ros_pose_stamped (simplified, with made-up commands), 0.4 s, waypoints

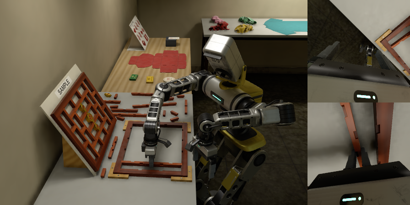R 516 60 18, 0 0 -100, 50 87 0, 16. L 412 351 179, 0 0 -100, 0 -100 0, 110. Base. Camera 1000 1195 1028, -36 -80 -48, -91 42 -2
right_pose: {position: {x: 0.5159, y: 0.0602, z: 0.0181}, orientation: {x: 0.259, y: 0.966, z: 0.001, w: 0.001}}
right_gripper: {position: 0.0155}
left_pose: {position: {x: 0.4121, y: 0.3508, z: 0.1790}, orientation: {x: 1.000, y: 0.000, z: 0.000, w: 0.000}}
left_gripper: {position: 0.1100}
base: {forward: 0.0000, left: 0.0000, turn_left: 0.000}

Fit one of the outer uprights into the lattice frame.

right_pose: {position: {x: 0.5159, y: 0.0602, z: 0.0163}, orientation: {x: 0.260, y: 0.966, z: 0.000, w: 0.001}}
right_gripper: {position: 0.0295}
left_pose: {position: {x: 0.4124, y: 0.3508, z: 0.1787}, orientation: {x: 1.000, y: 0.000, z: 0.000, w: 0.000}}
base: {forward: -0.0002, left: 0.0000, turn_left: 0.000}
